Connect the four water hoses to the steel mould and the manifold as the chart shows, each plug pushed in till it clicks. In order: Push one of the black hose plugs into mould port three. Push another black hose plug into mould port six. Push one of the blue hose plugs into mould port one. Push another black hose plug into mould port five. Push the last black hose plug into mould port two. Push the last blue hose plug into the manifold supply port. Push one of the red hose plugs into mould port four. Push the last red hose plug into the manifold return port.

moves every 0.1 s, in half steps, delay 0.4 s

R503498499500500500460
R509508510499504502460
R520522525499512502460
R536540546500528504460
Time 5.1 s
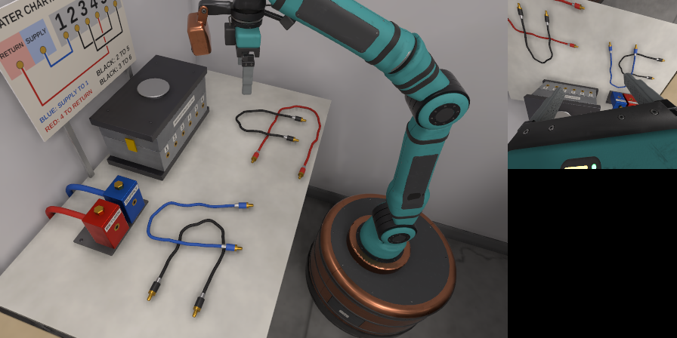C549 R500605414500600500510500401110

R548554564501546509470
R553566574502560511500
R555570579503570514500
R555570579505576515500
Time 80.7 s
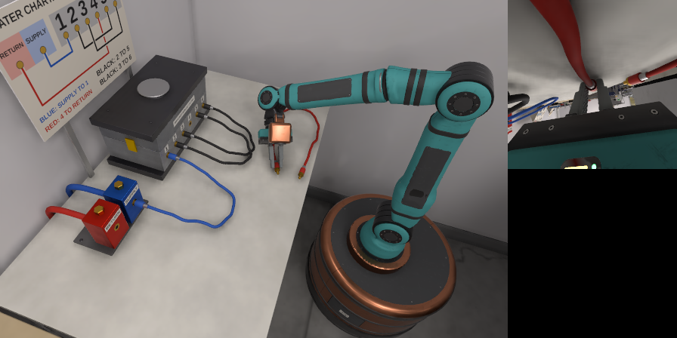C549 R531700428509561421599500511017

R430422524497578501500
R418442534497582501500
R410458538499584504500
R409474540499584504500
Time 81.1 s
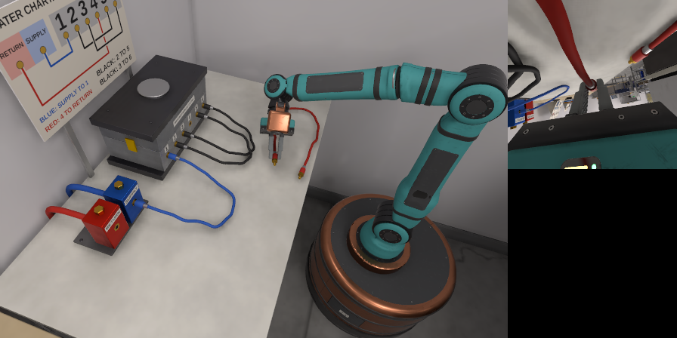C549 R528688428492561421600500490017

R410482542499584504500
R412490545499584504500
R413494547501584503500
R413496547501584503500
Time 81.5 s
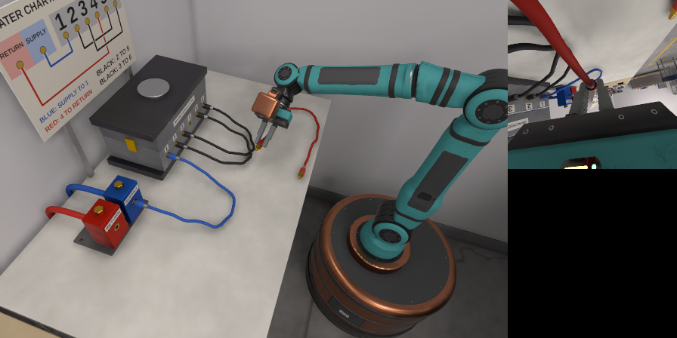C549 R514679434458560432585499447017

R415496548501584503500
R420498546500578504500
R428500542503570503500
R436500537503562503500
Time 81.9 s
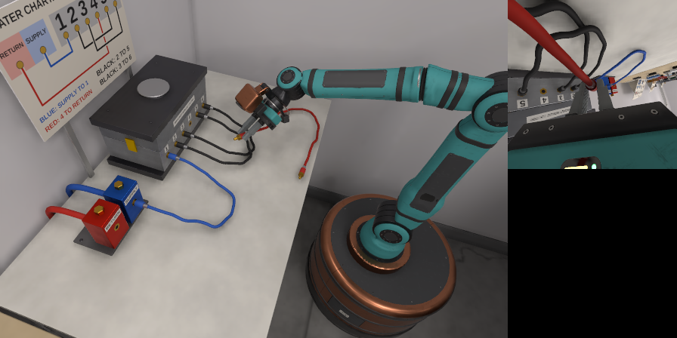C549 R498678441431560459551499414018

R445502530503550503500
R454506525503540503500
R460510521501534503500
R462510520501532503500
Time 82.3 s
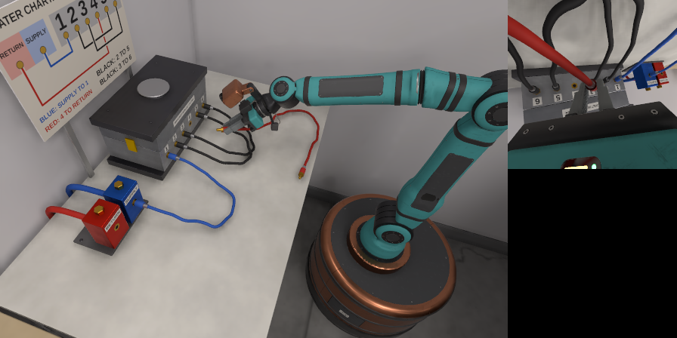C549 R485678449420560492509499400018

R460516521501530503500
R453530522501528503500
R449532521501522503500
R451526520
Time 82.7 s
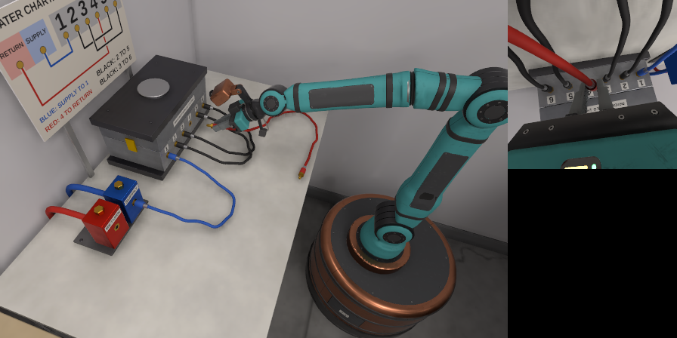C549 R477680454420559512485500401018

R464510514
R480502507
R492498503500502500500
hold
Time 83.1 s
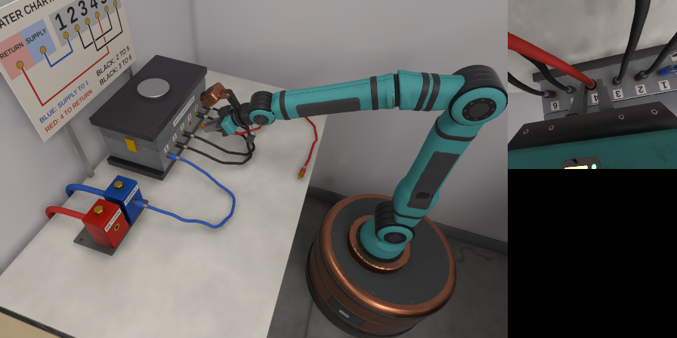C549 R469685457422558524471500404018

hold
R503496499
hold
hold
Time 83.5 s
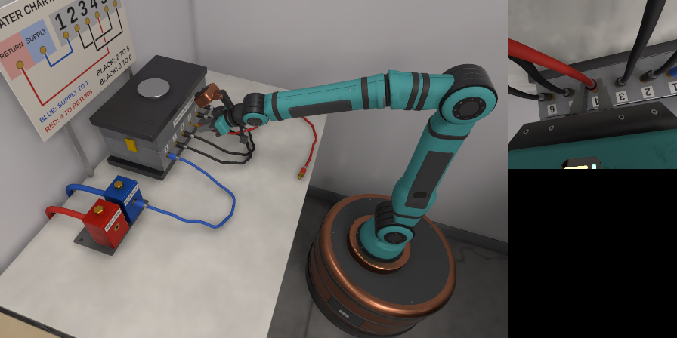C549 R465686459422558525469500405018

hold
R503496499
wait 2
R497496501
R492494503
R483496504
R478496506
R476496508
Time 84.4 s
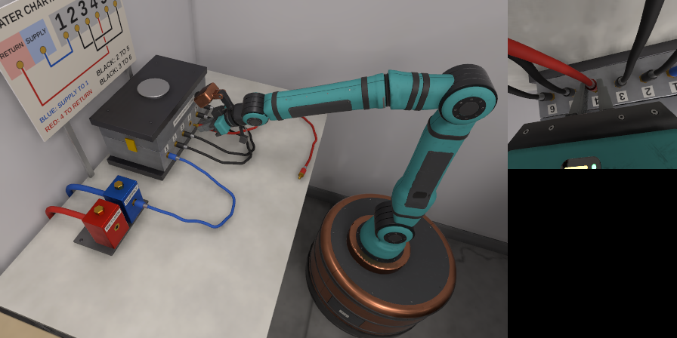C549 R465686459423558526469500405018

R475494509
R476494508
R473496509
hold
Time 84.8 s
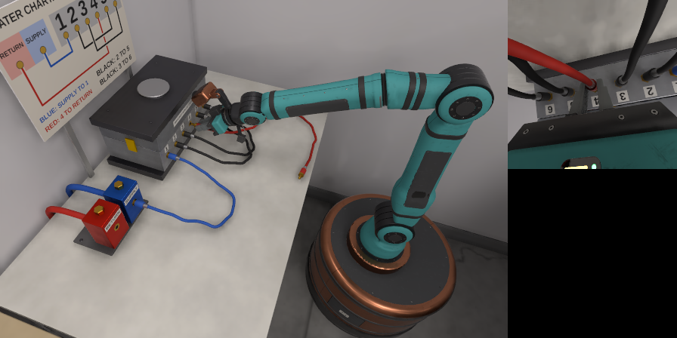C549 R462686460423558525469500405018

R485496505
R500496500
R508496497
R510496497
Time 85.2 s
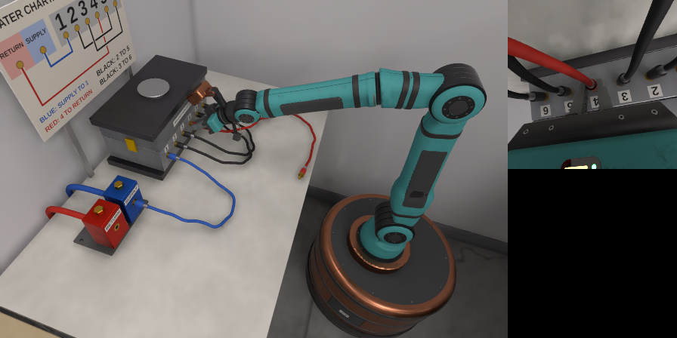C549 R459685461423559525469500405017

hold
hold
R503496499
hold
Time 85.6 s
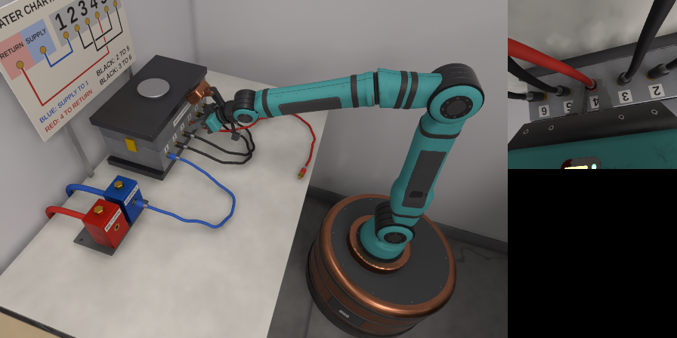C549 R458685461423559526468500405017

hold
hold
R503496499500500500516
hold
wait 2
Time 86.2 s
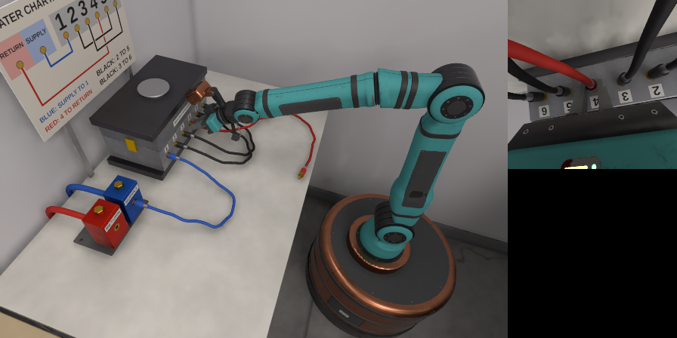C549 R458685461423558525469500405017

R503496499
R513478494
R528458489
R556440479499492497500
R579438469498482495500
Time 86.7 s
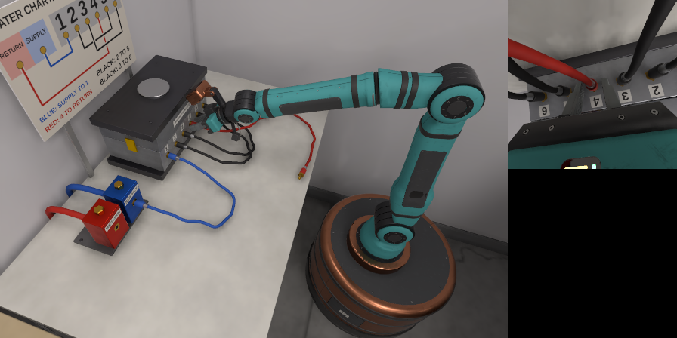C549 R458685461423558525469500405033

R600450460498470489500
R609466452497462486500
R615480446497454481500
R624490441497448480500
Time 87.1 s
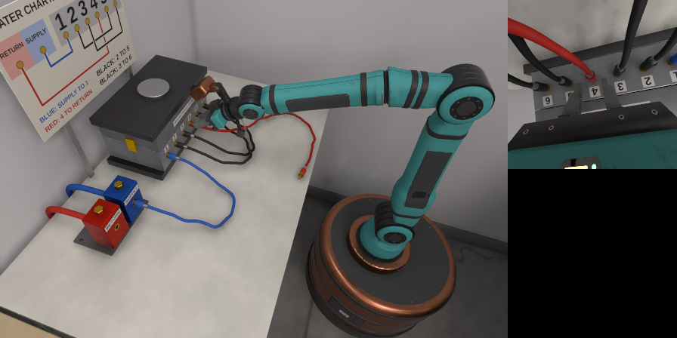C549 R464679459423559524471500404033

R632496438498442478500
R639500436501436475500
R641502437504434474500
R643504438506432472500
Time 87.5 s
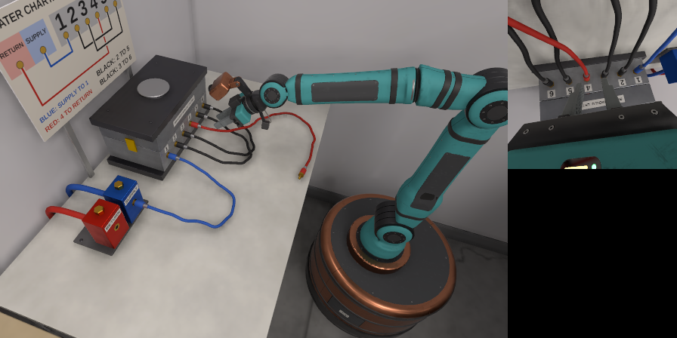C549 R482674452425566506492500400033

R644504440508432473500
R645504443510432474500
R646504445512434475500
R647508448516436476500
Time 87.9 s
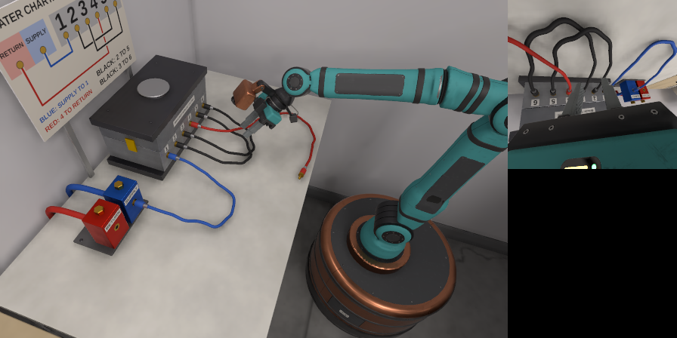C549 R505674441436575482527501404033

R641518452517440479500
R633534456515444482500
R611550464515452484500
R583566475511460487500
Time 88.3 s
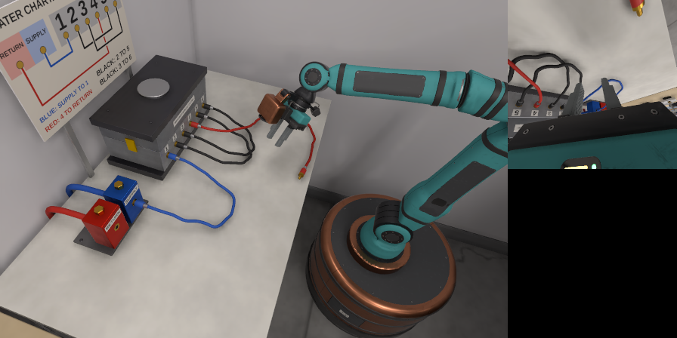C549 R529675432457584467562501421033

R553570486510470491500
R528564494507480494500
R513546499504490495500
R504526500
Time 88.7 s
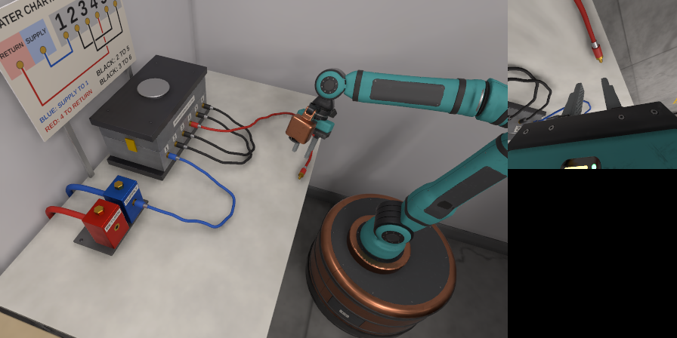C549 R550681424476590465583501445033

hold
hold
hold
hold
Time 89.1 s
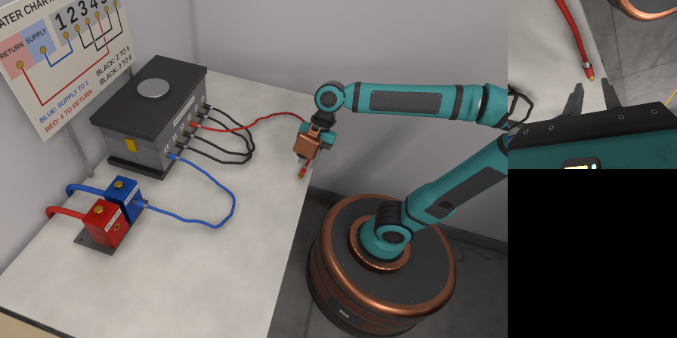C549 R554691423483592466589500454033

hold
hold
R502500501
hold
hold
R500498500
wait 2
R498514499502500501500
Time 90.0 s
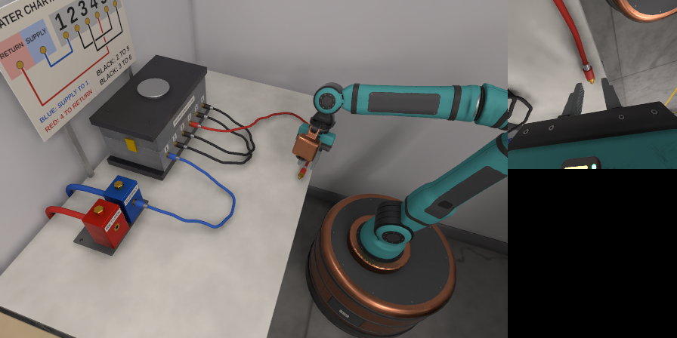C549 R554692423483593466589499454033

R496530500
R496540500502498501500
R497538501
R500532500
R502528501502500501500
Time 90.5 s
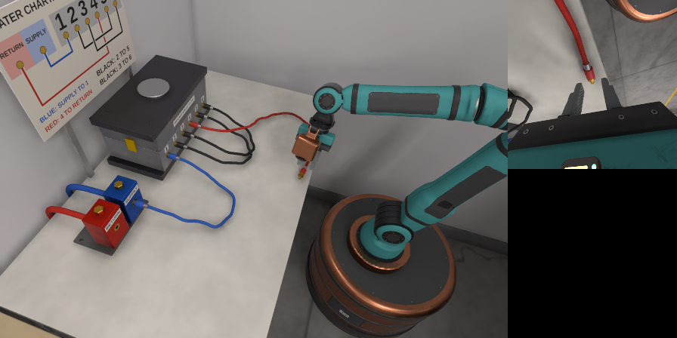C549 R554692423483593466589500454033

R502518501
hold
R502502501
hold
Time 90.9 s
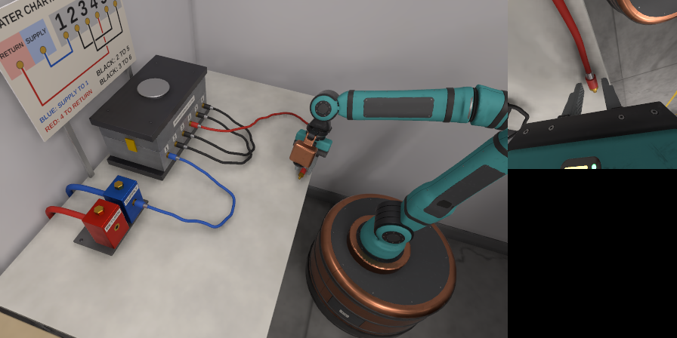C549 R553699423483593467589500455033

hold
R502500501500500500467
hold
hold
hold
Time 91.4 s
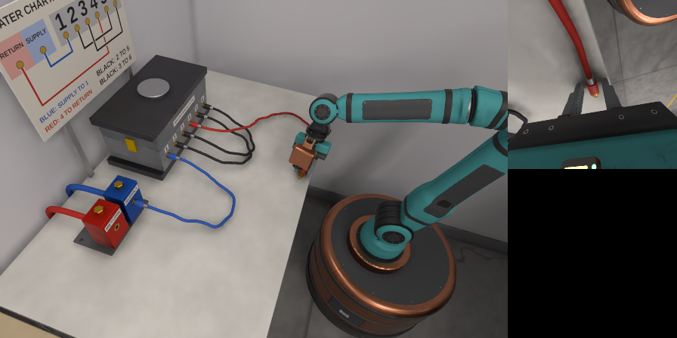C549 R553702423483593468589500455034

R500486500500502500500
R501462498
R495430490500508500500
R484404474500516500500
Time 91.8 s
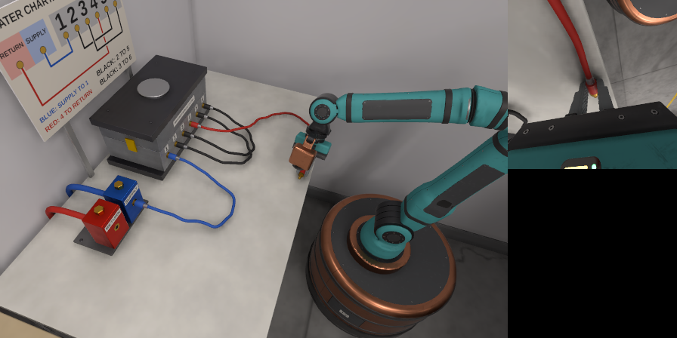C549 R553702423483593467589500455018

R468400451500522500500
R450412425500526500500
R435438404499530502500
R426462392499532502500
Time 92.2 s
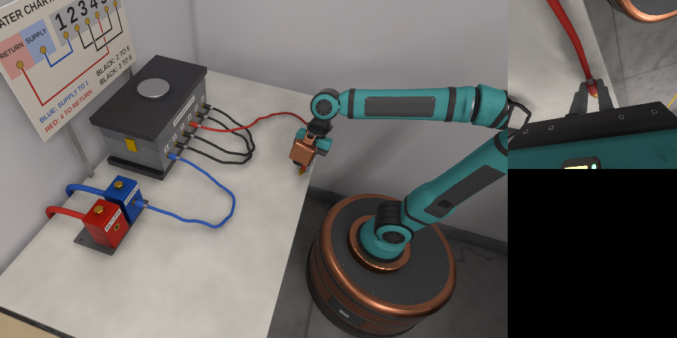C549 R552695423483593468588500452018

R423480384497536501500
R422488381497536501500
R420494381497538501500
R420494381499540504500
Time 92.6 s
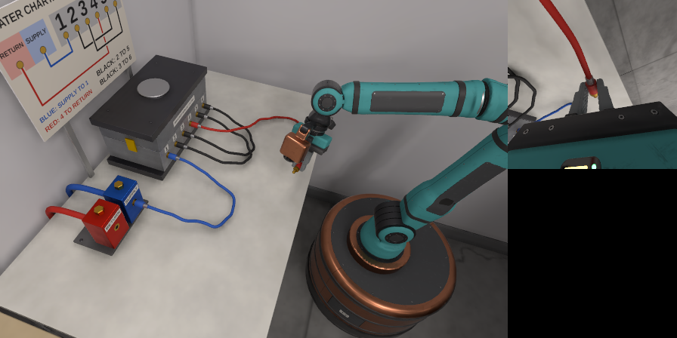C549 R544681410478594472579500439018

R420496381499540502500
R423494379499540502500
R419496382497542501500
R416496385497542501500
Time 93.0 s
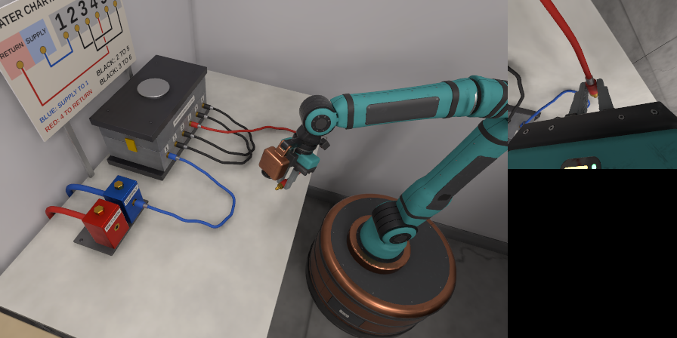C549 R530680391473594477565500424018

R407496393499542502500
R396496403499542502500
R385496421499542502500
R375496440499540502500
